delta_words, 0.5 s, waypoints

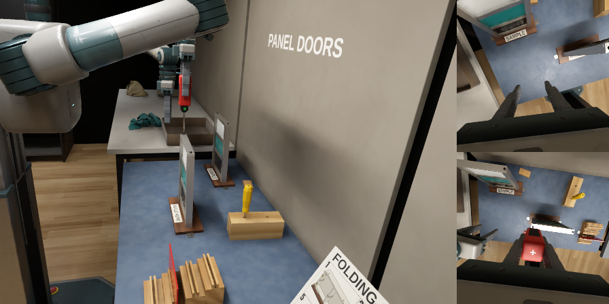R -144 211 1147, 0 100 0, 25 0 -97, 42. L -237 367 1334, 1 100 0, 10 0 -99, 64. Base. Camera 676, 3 35 93, 100 -8 0

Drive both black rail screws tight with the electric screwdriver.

R left 2 down 6 near 2 tipaway 0 close 10 L right 1 B500500500
